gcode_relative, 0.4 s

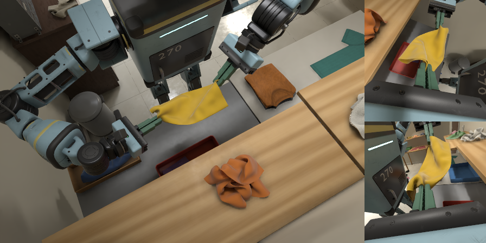R 327 -213 411, -19 94 -27, 98 20 0, 2. L 333 -1 475, 9 -69 -71, -99 -14 1, 3. Base. Camera 610 -234 1045, -35 13 -93, 47 88 -6

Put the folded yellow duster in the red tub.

T1 G91 G1 X0.2 Y19.2 Z-29.9 A0.0 B0.0 C0.0 S3.0
T2 G91 G1 X-0.8 Y-5.8 Z4.3 A9.2 B0.8 C-3.4 S3.3
